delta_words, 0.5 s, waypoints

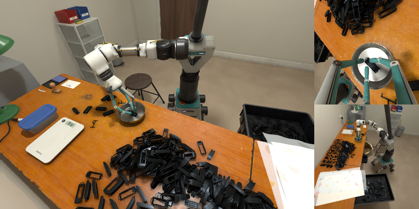R -166 536 521, 41 89 -20, -83 46 32, 21, tips 0 -16 200, 15 9 200, -15 9 200. Base. Camera 1331, -5 69 72, 100 7 0

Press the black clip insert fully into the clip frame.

R left 4 away 3 tipaway 5 ccw 15 tipleft 19 close 7t500503499i497498500m503498500 B500500500
